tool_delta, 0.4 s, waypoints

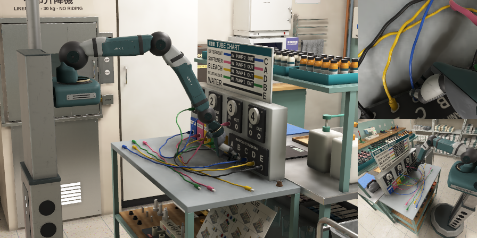R 250 655 2096, 83 47 -31, -25 80 55, 0, tips 17 38 124, 16 55 126, 6 45 63. Camera 707, 0 22 98, 100 0 0

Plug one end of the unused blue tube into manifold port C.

R499501495500500500500t500515493i503484491m500500503
